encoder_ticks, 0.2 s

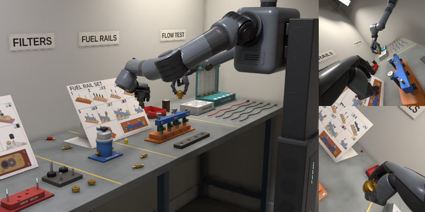R joints 46 69 -70 107 40 -42 53, 607 -220 170, 1 0 -100, 97 26 0, 31, tips 16 23 123, 26 71 125, 6 70 124, -13 42 57. L joints 24 63 -36 101 121 -42 -67, 550 161 183, 16 -43 -89, -30 84 -46, 33, tips 17 -22 123, 26 -71 125, 6 -71 125, -13 -40 67. Torso joints 827. Base. Camera -552 1517 544, 59 -78 -21, -80 -60 0
2576,2835,1249,3270,2505,1571,2657,31,16,23,123,26,71,125,6,70,124,-13,42,57,2324,2762,1644,3194,3426,1572,1286,33,17,-22,123,26,-71,125,6,-71,125,-13,-40,67,827,0,0,2048

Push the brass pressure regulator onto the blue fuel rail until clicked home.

2538,2827,1257,3355,2419,1510,2738,16,21,58,110,24,51,119,6,52,117,-13,42,57,2323,2761,1643,3192,3425,1572,1285,34,17,-21,124,26,-71,125,6,-72,124,-13,-40,66,828,0,0,2048
